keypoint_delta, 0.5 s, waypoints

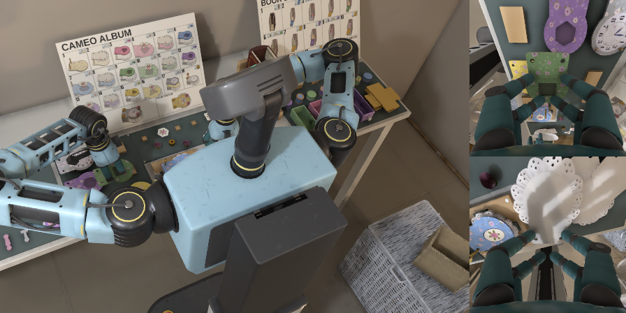R 99 1136 847, 3 99 -12, 98 -1 20, 37, tips 19 -26 131, 19 28 132, -19 11 127, -19 -11 127. L -198 1117 751, 18 98 10, -46 0 89, 37, tips 19 26 131, 19 -27 132, -19 -11 127, -19 12 127. Base. Camera 1204, 10 80 59, 99 -12 0

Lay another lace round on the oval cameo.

R414488465491498549436499463t500510497i500483496m500500500r500500500 L505491473507501484493500511t500489497i500517495m500500500r500499500 B500500500
